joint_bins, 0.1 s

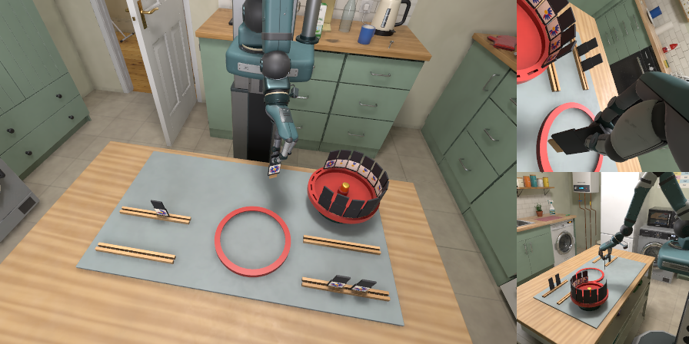R joints -16 25 139 -26 -23, 485 123 1011, 18 -19 -96, 83 56 5, 0, tips 16 39 124, 21 53 125, 5 53 125. Torso joints 764. Base. Camera 1002 129 1479, -69 -7 -72, -15 99 5

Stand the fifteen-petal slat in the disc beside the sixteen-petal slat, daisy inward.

117 124 132 128 127 0 128 128 128 128 128 128 128 128 128 128 128 128 128
